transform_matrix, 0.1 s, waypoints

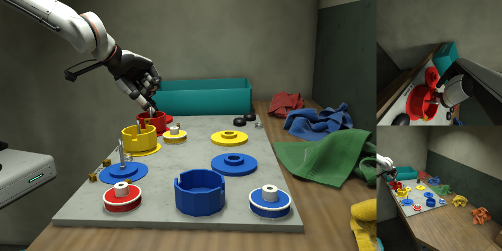R 434 360 875, 50 18 -85, -34 94 0, 4, tips 21 48 177, 22 86 178, 9 60 98, -14 56 87, -30 55 79. Base. Camera 898 -397 1095, -40 87 -30, 92 40 -5
matrix: -0.796 -0.337 0.502 0.434 -0.288 0.941 0.175 0.360 -0.532 -0.005 -0.847 0.875; gripper: 0.004; thumb: 0.021 0.048 0.177; index: 0.022 0.086 0.178; middle: 0.009 0.060 0.098; ring: -0.014 0.056 0.087; little: -0.030 0.055 0.079
base: 0.000 0.000 0.000

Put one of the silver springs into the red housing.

matrix: -0.799 -0.329 0.503 0.438 -0.281 0.944 0.172 0.361 -0.532 -0.004 -0.847 0.903; gripper: 0.012; thumb: 0.022 0.040 0.177; index: 0.021 0.093 0.178; middle: 0.009 0.061 0.102; ring: -0.014 0.055 0.091; little: -0.030 0.055 0.083
